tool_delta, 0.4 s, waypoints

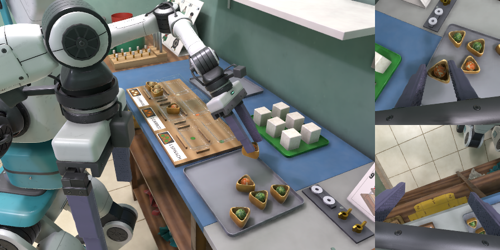R -116 355 323, 0 100 0, 9 0 100, 128. L 176 515 694, 52 79 -32, -52 0 -85, 44. Base. Camera 616, -1 55 84, 100 1 0

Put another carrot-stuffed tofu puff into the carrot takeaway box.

R500500500500500500500 L389443419483499523499
